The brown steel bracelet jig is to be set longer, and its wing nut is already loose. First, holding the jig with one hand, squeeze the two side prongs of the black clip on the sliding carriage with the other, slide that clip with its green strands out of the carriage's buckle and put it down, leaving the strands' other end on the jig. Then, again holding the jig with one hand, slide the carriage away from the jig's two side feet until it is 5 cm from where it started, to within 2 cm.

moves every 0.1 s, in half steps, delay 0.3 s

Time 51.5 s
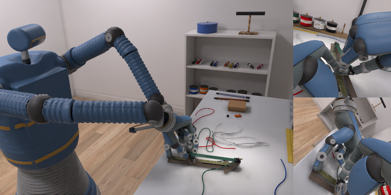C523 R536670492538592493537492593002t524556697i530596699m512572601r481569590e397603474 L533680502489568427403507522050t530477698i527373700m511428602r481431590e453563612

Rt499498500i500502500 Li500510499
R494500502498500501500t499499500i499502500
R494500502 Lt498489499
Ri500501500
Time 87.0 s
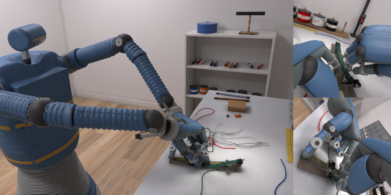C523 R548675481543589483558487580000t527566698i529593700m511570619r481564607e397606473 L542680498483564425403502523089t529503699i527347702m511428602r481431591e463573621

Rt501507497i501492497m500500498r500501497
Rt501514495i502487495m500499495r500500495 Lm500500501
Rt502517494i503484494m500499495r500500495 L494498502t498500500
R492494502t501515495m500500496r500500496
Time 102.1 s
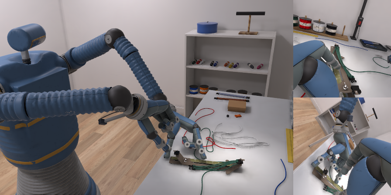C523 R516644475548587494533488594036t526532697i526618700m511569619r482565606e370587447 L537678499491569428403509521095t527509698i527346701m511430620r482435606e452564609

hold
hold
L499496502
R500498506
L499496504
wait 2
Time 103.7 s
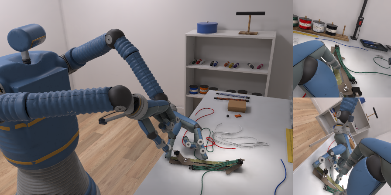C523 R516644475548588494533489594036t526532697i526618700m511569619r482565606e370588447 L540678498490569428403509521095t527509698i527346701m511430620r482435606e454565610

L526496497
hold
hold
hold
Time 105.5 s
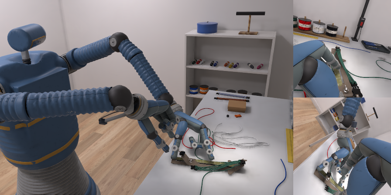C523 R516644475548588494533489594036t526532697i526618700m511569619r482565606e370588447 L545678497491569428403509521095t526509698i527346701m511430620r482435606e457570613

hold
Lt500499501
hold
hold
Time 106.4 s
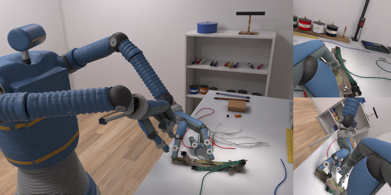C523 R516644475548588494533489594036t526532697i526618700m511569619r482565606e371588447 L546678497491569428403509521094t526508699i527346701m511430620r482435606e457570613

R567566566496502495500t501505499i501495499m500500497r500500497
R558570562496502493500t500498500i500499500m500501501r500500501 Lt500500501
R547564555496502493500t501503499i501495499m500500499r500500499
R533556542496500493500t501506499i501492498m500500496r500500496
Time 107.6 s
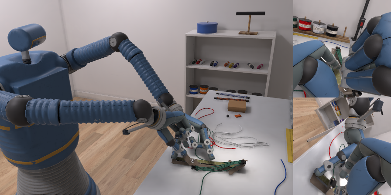C523 R535665493552585490534491594012t527548697i529602699m511570619r482565606e386597459 L546678497491569428403509521096t526510698i527346701m511430620r482435606e457570613

R498496501
R498498501t500494501i499504501m500500502r500500502
R498504501
R498512501
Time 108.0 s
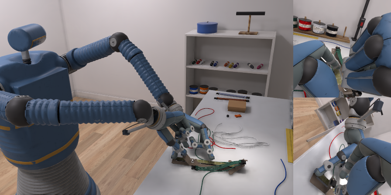C523 R535665493552585490534491594012t526548698i528602699m510570619r482565606e386598459 L546678497491569428403509521096t526510698i527346701m511430620r482435606e457570613

R498520501t500499500i500501500
R498522501501502498500e512540507
R496520501
R496514501
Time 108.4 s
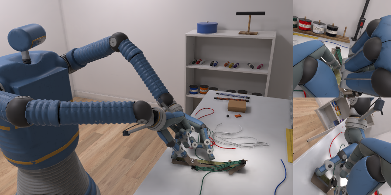C523 R535667492552585490534491594016t526545698i528604700m511570619r482565607e386599460 L546678497491569428403509521096t526510698i527346701m511430620r482435606e457570613

R496506501499500498500
R499500502
hold
Rt500506500i500495500
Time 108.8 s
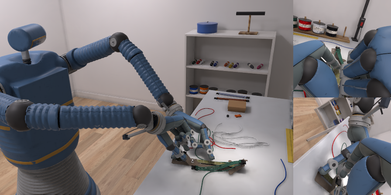C523 R535670492553584490534490593016t526545698i528605700m511570620r482565607e386601458 L546678497491569428403509521096t526510698i527346701m511430620r482435606e457570613

hold
Rt500505500i501494500 Lt500500499
Rt500499500i501494500
Ri500495500
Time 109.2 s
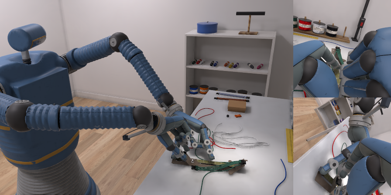C523 R535670492553584490534490594012t526548698i528602700m511570620r482565607e386602458 L546678497491569428403509521096t526510698i527346701m511430620r482435606e457570613

Ri500495500
Rt501504499i501498499
Rt501508498i501495498m500500497r500500497
Rm500499495r500500495 Lt500500501
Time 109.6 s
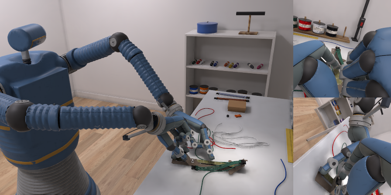C523 R535670492553584490534490594009t526548698i529596700m511570620r482565607e386602458 L546678497491569428403509521096t526510697i527346701m511430620r482435606e457570613

Rm500499495r500500495
Rm500500495r500500495
Rm500500495r500500495
Rm500500495r500501495
Rm500500495r500501496
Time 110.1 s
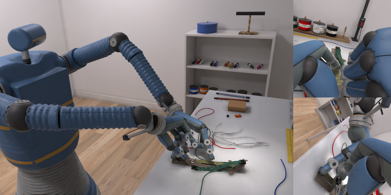C523 R535671492553584490534490594005t526551697i529595700m511569614r482565601e386602458 L546678497491569428403509521096t526510698i527346701m511430620r482435606e457570613

Rm500500495r500501496
hold
Rm500501496r500502497
hold
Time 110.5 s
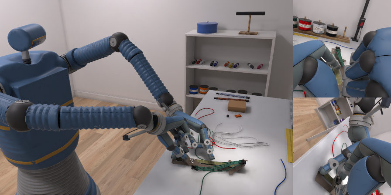C523 R535671492553584490534490594005t526551697i529595700m511570609r482566596e386602458 L546678497491569428403509521096t526510698i527346701m511430620r482435606e457570613

hold
R496494499
hold
hold
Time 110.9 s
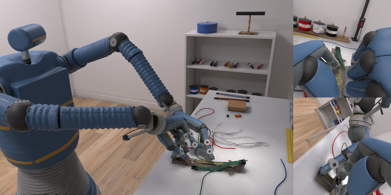C523 R535671492553584490534490594006t526551697i529595700m511571603r482568592e386602458 L546678497491569428403509521096t526510698i527346701m511430620r482435606e457570613

hold
hold
R501496502 L500496500
R504496501 L504496499
R512496499 L510496497
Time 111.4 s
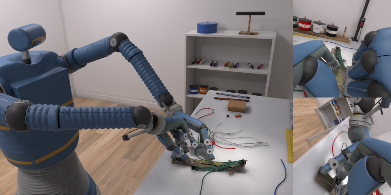C523 R535670492553584490534490594006t526551697i529595700m511571603r482568592e386602458 L546678497491569428403509521096t526510698i527346701m511430620r482435606e457570613

R516496497 L513496496
R522496496 L517496495
R524496495t501506499i501494498m500501499r500501499 L521496494
R524496495t501507499i501492498 L523494491498500501500t500496500
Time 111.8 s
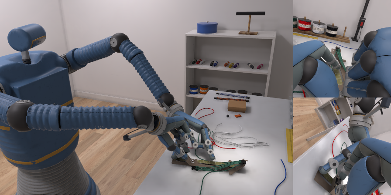C523 R536670492553584490534490594006t526551697i529595700m511571603r482568592e387602460 L547678496490569428403509521098t526512698i527346701m511430620r482435606e459572614

R524496495t501508498i501491497m500501499 L523494493
R520496496t501510497i501491497 L520494496498500501500t500494500
R516496497t502511497i502490497m500500499 L516494499t500493501
Rt502512497i502489497 L508496500t500493502
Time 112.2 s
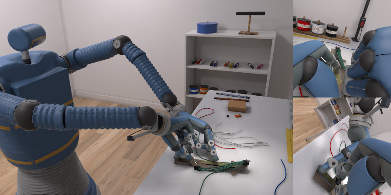C523 R540670491553584490534490594006t526551698i530594700m511572602r482569591e390604463 L550678495490569428403508522100t526514697i527346701m511430620r482435606e461575616

Rt501507498i501493498r500500499 Lt500498501
Rt501509498i501492498 Lt500502500
Rt501508498i501493498
Rt500505499i500497499 Lt500502500
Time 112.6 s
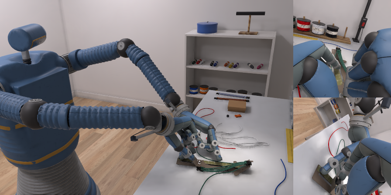C523 R543670490553584490534490594006t526551697i530594699m511572601r482569591e393605468 L554678495489569428403508522093t526507698i527346701m511430620r482435606e465580621

Rr500500501
Rt501505499m500500501
L490496501
L486494502
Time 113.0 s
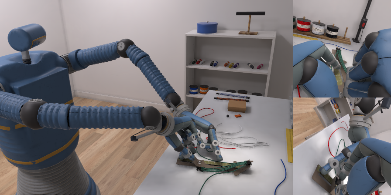C523 R543670490553584490534490594006t526551698i529594700m511572601r482569590e393605468 L554678495490569428403508521095t526509698i527346701m511430620r482435606e465581621

R497496503 L482488503499502502500
L474488505497502505500
L471492508498502507500
L468500511496502507500
L465510508496502509500
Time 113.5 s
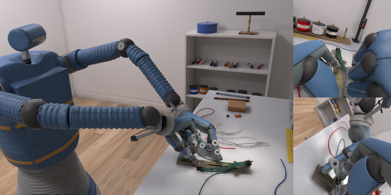C523 R543670490553584490534490594006t526551698i529594699m511572602r482569591e393605468 L553677495489568428403507522095t526509698i527346701m511430620r482435606e466580623

L466516506496502509500
L472518504496502509500
R490496503501500502500 L481514506
R483496505502500501500i501495499
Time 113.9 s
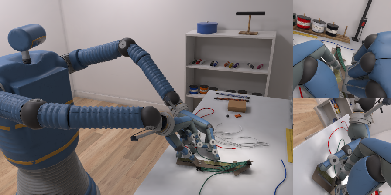C523 R543670490553584490534490594007t526551698i529594699m511572602r482569591e393605468 L550677496485567427403503522095t527509698i527346701m511430620r482435606e468581627

R473496506505500503500t501507498i501494498
R465496508t501505499i501496499
R461496509505498503500
R463496509505498503500t501507499i501495499
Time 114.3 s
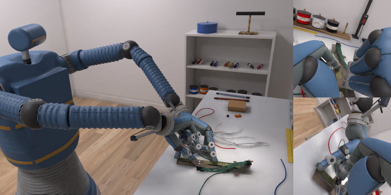C523 R541670490552585491534489593006t526551698i530594699m511572602r482569591e392604466 L549679496483566426403501523095t526509698i527346701m511430620r482435606e470585632

R471496508505498503500t501508498i501493498m500500499
Rt501509498i501492498
Rt501510497i501491497r500500499
Rt501508498i501492498
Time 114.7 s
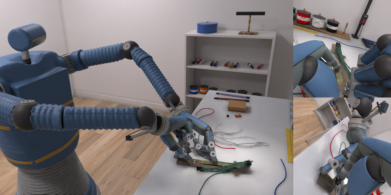C523 R537670491552585492534488593006t526551698i530594700m511572602r482569591e389603462 L549679496483565426403501523095t526509698i527346701m511430620r482435606e471586632

Rt501510498i501491498
Rt501511497i501490497
Rt502512497
R496498501
hold
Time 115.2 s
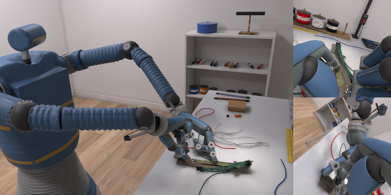C523 R535670492551586494534487593006t526551698i530593700m511572601r482569590e388603460 L549679496483565426403501523095t526509698i527346701m511430620r482435606e471586632

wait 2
Rt501506499i501495499
Rt499500500i500499500
Rt500499500i500501500
Rt500497500i499502500
Rt501497500i500504500
Rt501495500i499508500m500500503r500498504
Rm500495507r500497509
Rm499500508r500496510
Rt501501500m500500506r500499509
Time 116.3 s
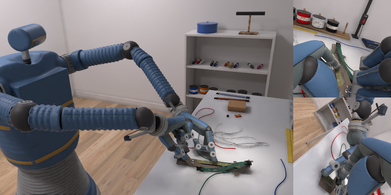C523 R535670492551586494533487593011t525547698i529597700m511572601r482569590e388603460 L549679496483565426403501523095t526509698i527346701m511430620r482435606e471586632

Rm499503508r500499507 L487498499
R496488501t500493500i499508500r500500505 L488490501t500505499i500490497
R496474499t500487500i498514500m500502505 L490478507
R493454496t500488500m500500503 L492460515
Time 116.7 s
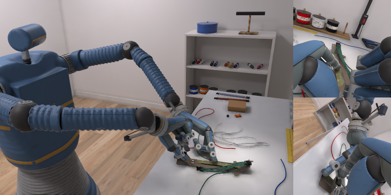C523 R535670492551586494533487593016t526545698i528603700m511570610r482565602e388603460 L549679496483565426403501523095t526509698i527346701m511430620r482435606e471586632

R488436489m500499502r500500501 L491442526
R481420476m500499502 L493428540
R470408461m500499502 L493420556
R459404445 L493416569
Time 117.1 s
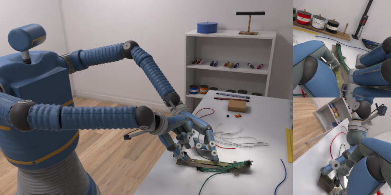C523 R535667491551586494533487593035t526533698i527617700m511571617r482565606e387601460 L550677497483565426403501523103t526514697i527340700m511430620r482435606e471584635

R451408433e477478479 L494412581e520512619
R451420431 L494420581e516520620
R457436437 L494432574e516528606
R468456453 L493452556e515536579
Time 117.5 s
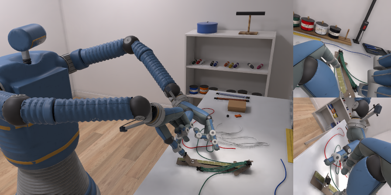C523 R532656487551586494534487593036t526532698i527617700m511570619r482565606e384595457 L551667504484565426402501522103t526515697i527340700m511430620r482435606e471579644

Le512538549
R490488488
L490496503
hold
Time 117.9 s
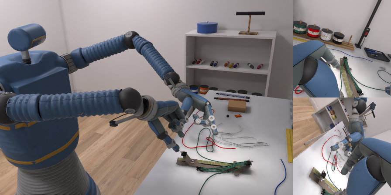C523 R525645477551586494533487593036t527532698i527617700m511570619r482565606e377591452 L552656516484566426402501522103t526515697i527340700m511430620r482435606e472576659

hold
hold
L494496500499500498500
hold
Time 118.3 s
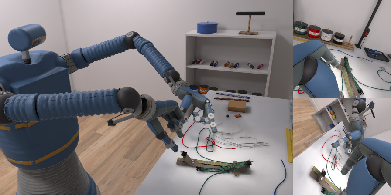C523 R525644475551586494533487593036t527532698i527617700m511570619r482565606e377591451 L551655517483565426403501523103t526515697i527340700m511430620r482435606e472577663

hold
R496496501
hold
hold
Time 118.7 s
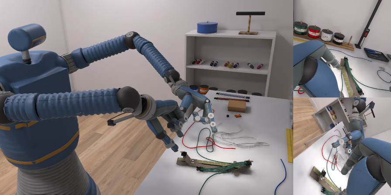C523 R525644475551586494534487593036t527532698i527617700m511570619r482565606e377591451 L551654518483565426403501523103t526515697i527340700m511430620r482435606e472577663

hold
hold
hold
hold
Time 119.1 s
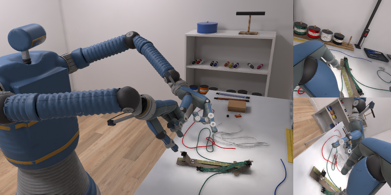C523 R524644475551586494534487593036t527532698i527617700m511570619r482565606e377591451 L551654517483565426403501523103t526515697i527340700m511430620r482435606e472577662

hold
hold
hold
hold
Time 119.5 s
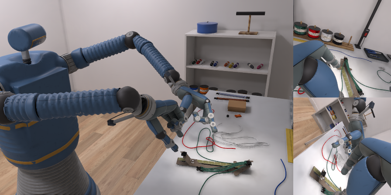C523 R524644475551586494534487593036t527532698i527617700m511570619r482565606e377591451 L551654517483565426403501523103t526515697i527340700m511430620r482435606e472577662

done
